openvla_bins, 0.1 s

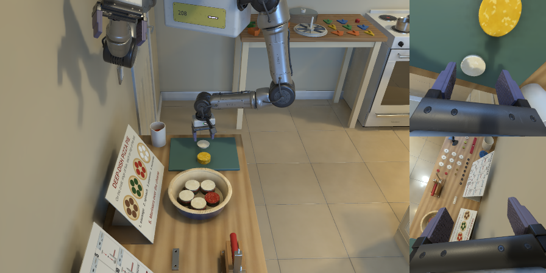R -202 -242 852, 4 99 -15, -85 -5 -53, 94. L -7 -3 1611, -1 80 60, -97 13 -19, 69. Base. Camera 1044, 1 -80 -60

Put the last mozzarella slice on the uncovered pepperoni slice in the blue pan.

128 128 128 128 128 128 255 128 128 134 128 128 128 187 128 128 128
